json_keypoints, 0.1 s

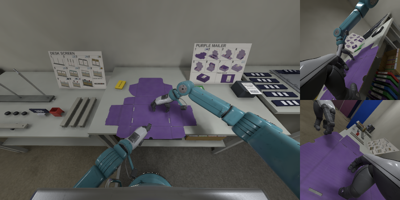R 511 -66 32, 0 0 -100, 18 98 0, 60, tips 15 9 124, 21 85 125, 4 84 125. L 352 21 38, 38 -27 -88, -72 51 -47, 29, tips 16 -17 107, 16 -78 108, 6 -44 74. Base. Head 0 50. Camera 152 0 559, 64 0 -77, 0 -100 0
{"right": {"points": [512.0, -66.2, 152.2, 504.4, -105.4, 32.2, 518.6, -26.7, 32.3], "thumb": [15.1, 9.5, 124.1], "index": [21.1, 84.7, 125.2], "middle": [4.3, 84.2, 125.1]}, "left": {"points": [305.9, 53.0, 143.8, 334.1, 33.1, 26.3, 369.7, 8.0, 49.4], "thumb": [16.1, -16.6, 106.7], "index": [15.8, -77.9, 107.9], "middle": [6.0, -43.8, 74.5]}, "base": [0.0, 0.0, 0.000], "head": [0.001, 0.872]}

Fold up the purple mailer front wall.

{"right": {"points": [511.6, -65.9, 139.0, 504.2, -105.0, 19.0, 518.4, -26.4, 19.1], "thumb": [15.4, 9.8, 124.1], "index": [21.0, 84.3, 124.9], "middle": [4.4, 83.8, 125.2]}, "left": {"points": [305.9, 52.9, 131.4, 334.3, 32.9, 13.9, 369.9, 7.9, 37.1], "thumb": [15.9, -17.1, 106.5], "index": [16.4, -77.6, 107.7], "middle": [5.5, -43.3, 73.7]}, "head": [0.004, 0.873]}
